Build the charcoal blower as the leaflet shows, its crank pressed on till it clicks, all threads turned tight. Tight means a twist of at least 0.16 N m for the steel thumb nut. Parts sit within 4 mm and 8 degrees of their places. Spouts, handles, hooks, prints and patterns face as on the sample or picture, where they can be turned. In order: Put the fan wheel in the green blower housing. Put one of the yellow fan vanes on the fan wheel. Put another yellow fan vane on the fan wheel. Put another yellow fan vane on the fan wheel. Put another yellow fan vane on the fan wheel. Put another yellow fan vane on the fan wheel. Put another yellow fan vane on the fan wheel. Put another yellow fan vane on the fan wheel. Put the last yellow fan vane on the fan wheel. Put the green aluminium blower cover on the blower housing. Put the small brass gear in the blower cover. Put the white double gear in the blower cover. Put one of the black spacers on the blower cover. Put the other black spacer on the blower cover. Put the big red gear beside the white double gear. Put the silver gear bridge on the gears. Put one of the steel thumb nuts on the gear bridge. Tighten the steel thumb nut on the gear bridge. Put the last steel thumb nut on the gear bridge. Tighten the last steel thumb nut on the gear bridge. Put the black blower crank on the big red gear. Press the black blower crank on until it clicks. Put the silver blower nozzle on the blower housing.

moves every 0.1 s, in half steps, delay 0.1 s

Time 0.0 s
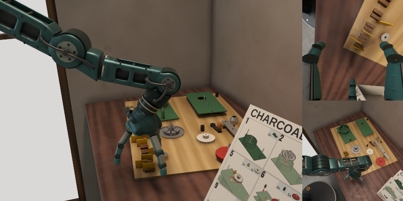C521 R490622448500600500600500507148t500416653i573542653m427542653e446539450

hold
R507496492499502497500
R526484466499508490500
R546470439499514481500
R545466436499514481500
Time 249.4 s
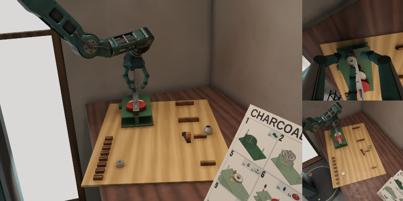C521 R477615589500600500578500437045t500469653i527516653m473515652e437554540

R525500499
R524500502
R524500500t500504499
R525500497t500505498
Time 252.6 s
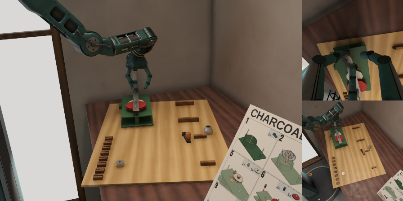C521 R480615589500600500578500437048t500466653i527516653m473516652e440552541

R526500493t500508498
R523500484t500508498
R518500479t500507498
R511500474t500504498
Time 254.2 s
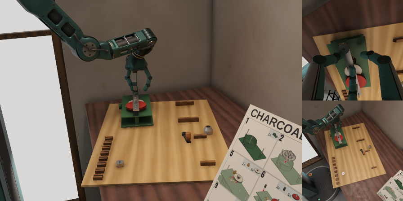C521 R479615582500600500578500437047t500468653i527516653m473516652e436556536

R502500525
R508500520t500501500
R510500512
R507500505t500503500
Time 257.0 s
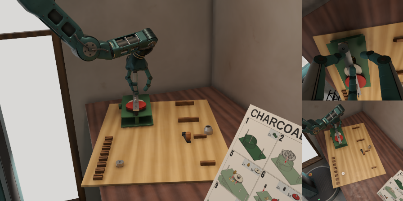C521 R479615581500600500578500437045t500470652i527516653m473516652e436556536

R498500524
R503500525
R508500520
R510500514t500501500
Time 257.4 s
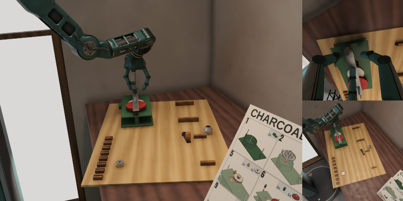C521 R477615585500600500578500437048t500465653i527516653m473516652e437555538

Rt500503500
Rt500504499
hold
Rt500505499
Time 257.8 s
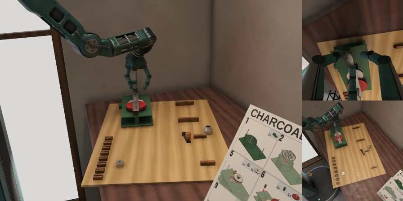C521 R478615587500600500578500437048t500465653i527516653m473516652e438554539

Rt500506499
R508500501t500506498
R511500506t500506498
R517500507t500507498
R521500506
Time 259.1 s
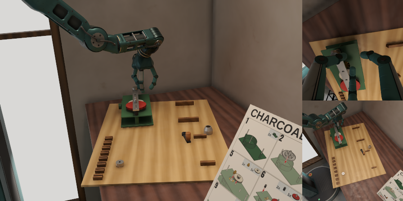C521 R486615585500600500578500437042t500474651i527516653m473516652e444549540

R491502484
R492502488t500496501
R494502489
R498500489t500497501
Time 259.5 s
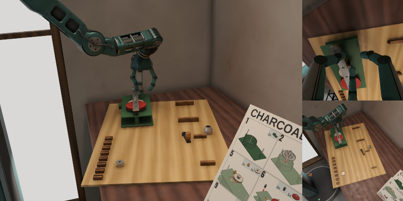C521 R484615581500600500578500437045t500470652i527516653m473516652e441553537

R494500489
R486500489
R477500494t500501500
R473498501
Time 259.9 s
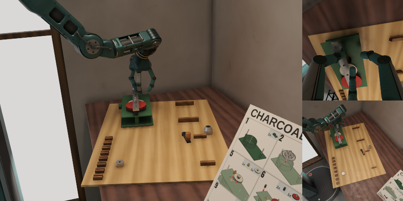C521 R482615579500600500578500437046t500468653i527516653m473516652e438556535

R472500509
R474500518
R480500523
R487500526
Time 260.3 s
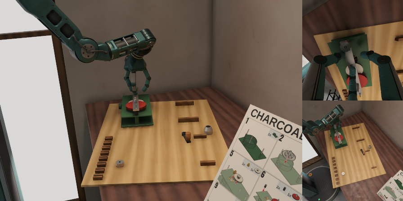C521 R477615581500600500578500437046t500469653i527516653m473516652e435558535

R493500529m502499500
R498500530t500500499
R499500526500496500500
R500500522500490500500
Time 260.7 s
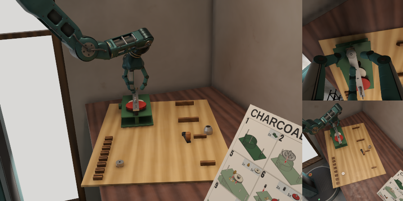C521 R475615587500600500578500437046t500469653i527516653m473516653e435556539

R499498516500476500500
R498496510500462500500
R499498504502462500500
R502498500502470500500
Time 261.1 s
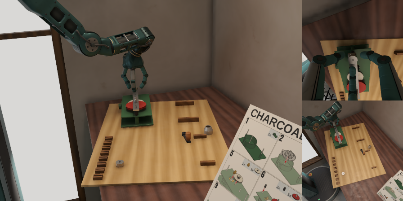C521 R475615590500600500589500454046t500469652i527516653m473516653e438552543

R502498500500484500500
R500500500
hold
hold
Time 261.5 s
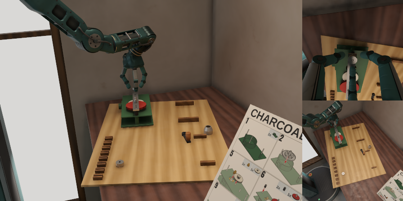C521 R475615590500600500593500463046t500469652i527516653m473516653e439551544

Rt500502500i497498500m503498500
R500502500t500504500i495497500m505497500
hold
Rt500504500i495497500m505497500
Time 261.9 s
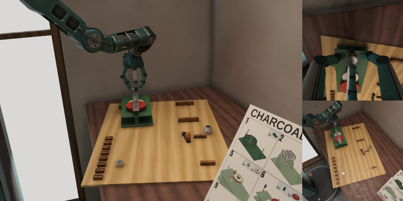C521 R475615590500600500593500463038t500472652i524514653m477514653e439551544

Rt500504500i495497500m505497500
Rt500504501i495497500m505497500
Rt500504501i495497500m505497500
Rt500505500i495497500m505497500
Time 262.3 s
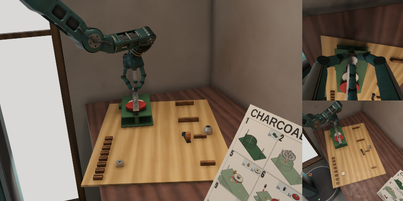C521 R475615590500600500593500463026t500477653i518510653m482510653e439551544

Rt500506500i495497500m505497500
R500500500500502500500t500506500i499500500m501500500
R500500500500516500500t500506498i492495496m508496496
R500500500500536500500t500516491i478488486m521488486
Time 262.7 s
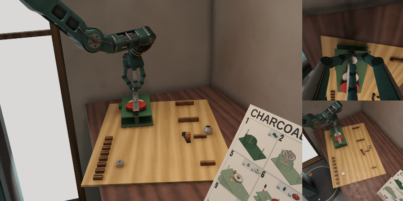C521 R475615590500600500591500459021t500481654i517510653m484509653e439551544

R502500498500558500500t500525484i467481475m532482475
R502500500500574500500t500527483i465480472m534481473
R502498500500582498500m533481474
R502498500500584498500
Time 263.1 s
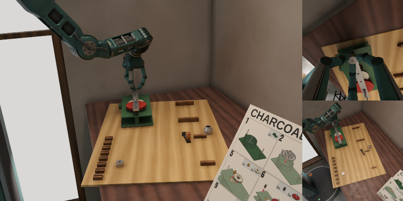C521 R475615590500600500561500421018t500483652i516509652m486508652e433558538

R502498498500584500500t500525485
R502498498500582500500
R502498498500582498500
R502498498500584498500
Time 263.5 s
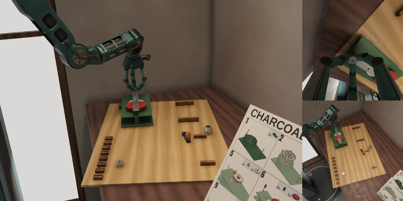C521 R475615590500600500506500400018t500483652i516509652m486508652e424564533

R502498498500584498500
R502498498500580500500
R502498498500566500500
R502498498500550500500m533482475
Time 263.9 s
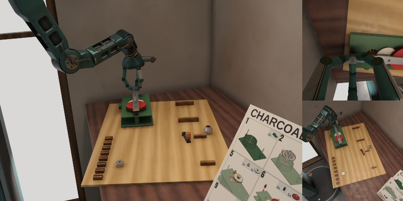C521 R475615590499600500456500410018t500483652i516509652m486508652e419566532

R502498498500528498500
Rm533482475
Rm533482475
Ri465481472m533483475
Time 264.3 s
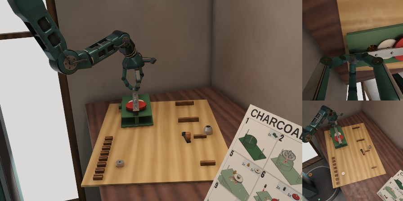C521 R475615590500600500441501419018t500483652i516509652m486508652e417567531

Rt500519489i472485481m526486483
R500496498t500507497i490494495m510495495
R498494498t500499500i501500500m499500500
Rt500499500
Rt500499500i501501500m499501500
Rt500499499i501501499m499501499
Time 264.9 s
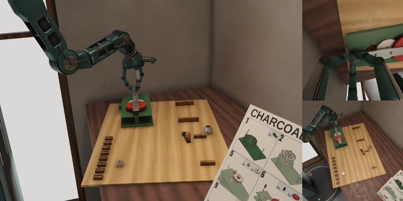C521 R475615590500600500441501419023t500480652i517510653m483510653e417567531

R498498498500496502500t500495499i505503499m495503499
R500500498500480502500t500493500i506503500m494504500
R500502500500458500500
R500502500500430500500t500498501
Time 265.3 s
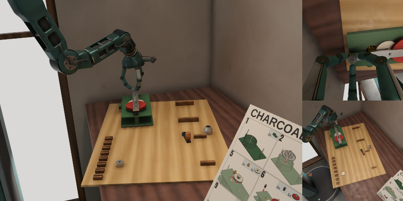C521 R475614590500600500450500414034t500474652i522513652m479512652e417567531

R500500500500410500500
R502498500500400500500
R502500500500398500500
R502500500500398500500
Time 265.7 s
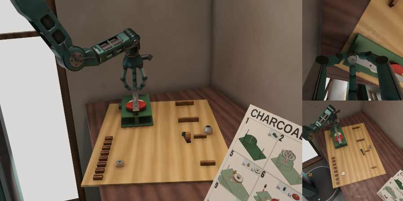C521 R475614590500600500511500401037t500473653i523513653m477513652e423564533

R502500500500398500500
R502498500500400500500
R500498500500402502500
R500500500500420502500
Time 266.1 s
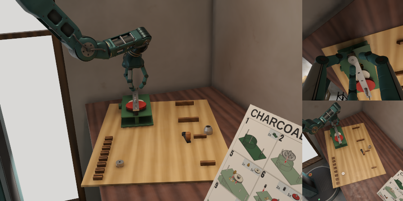C521 R475614590500600500580500441037t500473653i523513653m477513652e436555541

R500500502500442500500
R500500500500468500500
hold
R500498500
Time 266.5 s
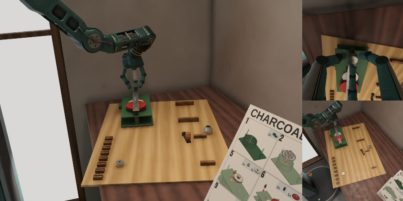C521 R475614590500600500594500465037t500473653i523513653m477513652e439551544

hold
R500500500t500503500i497498500m502499500
R502502500t500505500i495497500m504498500
R502504498t500505500
Rt500505500i495497500m504498500
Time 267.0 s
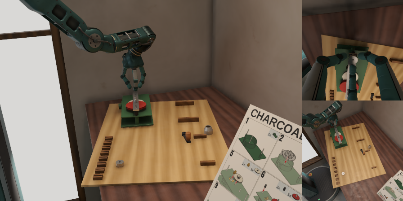C521 R475614590500600500594500465032t500476653i521512653m478512652e439550544

R502502500t500505500i495497500m504498500
Rt500505500i495497500m504498500
R500500500500504500500t500500499i499500499m504498500
R500500500500518500500t500500499i500500499m502499500
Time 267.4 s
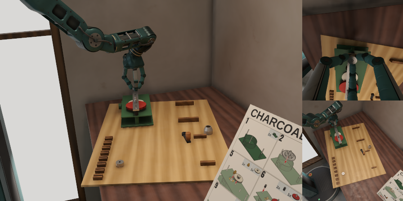C521 R475615590500600500594500465022t500481653i517510653m483510652e440550545

R500500500500534500500t500512494i485491492m513493493
R500500500500556500500t500523489i473484483m524486484
R500500500500574500500m524486483
R500500498500584500500m524486484
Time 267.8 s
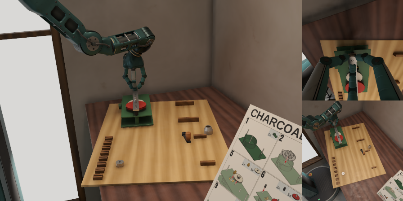C521 R476615590500600500578500438019t500482652i515508652m485509652e435556540

R500500500500584498500
R500500500500584498500t500522489m523486485
R500498500500584500500i476486485
R500498500500584500500
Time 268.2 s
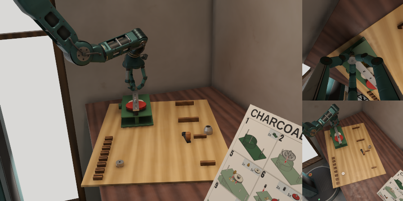C521 R475615590500600500529500404018t500482652i514508652m485509652e426562534

R500500500500584500500
R500500500500586498500
R500500500500582498500
R502500500500568500500
